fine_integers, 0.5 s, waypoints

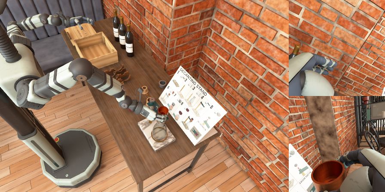R 607 -477 274, 86 -3 -51, 0 -100 6, 50, tips 14 10 105, 21 73 106, 6 73 105, -8 36 47. L 484 270 422, 44 -88 -18, -90 -44 -2, 81, tips 13 10 103, 18 -89 104, 3 -89 105, -11 -90 102. Base. Camera 247 -919 1112, 31 54 -78, 87 -49 1
60662,-47683,27389,26824,462,15359,5014,1395,998,10477,2066,7286,10563,591,7258,10520,-823,3574,4672,48403,27039,42152,16970,-10707,14319,8060,1260,1029,10332,1775,-8898,10427,336,-8948,10526,-1056,-9014,10208,0,0,0

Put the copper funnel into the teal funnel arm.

60742,-47531,27157,26924,386,15185,3596,1132,2366,10284,1989,6508,10559,525,6353,10421,-820,3531,4707,48479,27085,42120,16975,-10703,14314,8060,1259,1026,10332,1776,-8897,10428,336,-8946,10526,-1057,-9014,10208,34,-1,-1
